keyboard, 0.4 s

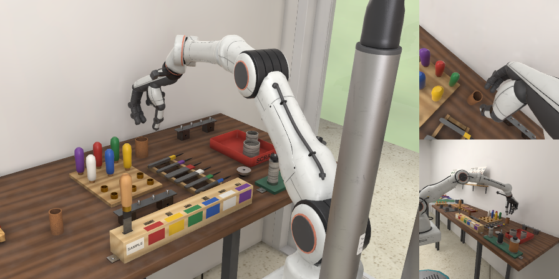R -177 588 1461, -3 100 1, -77 -3 64, 48, tips 21 32 176, 34 101 178, 9 101 178, -14 57 94, -31 55 85. Base. Camera 1512, 2 40 91, 100 -4 0

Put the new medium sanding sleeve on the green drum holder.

> a11 f16 s1
